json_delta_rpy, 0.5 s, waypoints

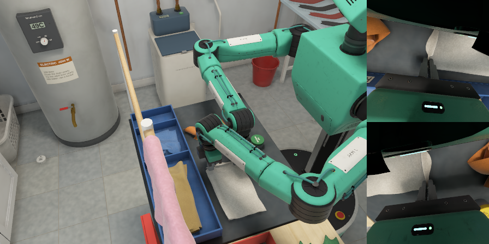R 484 74 14, 3 4 -100, 1 -100 -4, 4. L 582 68 14, -3 4 -100, 1 100 4, 4. Base. Camera 828 675 923, -17 -68 -71, -96 29 -5

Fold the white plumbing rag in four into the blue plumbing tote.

{"right": {"position": {"x": -0.8, "y": 2.5, "z": -2.8}, "rotation": {"roll": -0.1, "pitch": 0.2, "yaw": 0.1}, "grip": 0.06}, "left": {"position": {"x": 0.9, "y": 4.1, "z": -1.9}, "rotation": {"roll": 0.0, "pitch": -0.2, "yaw": 0.2}, "grip": 0.05}, "base": {"forward": 0.0, "left": -0.1, "turn_left": 0.0}}
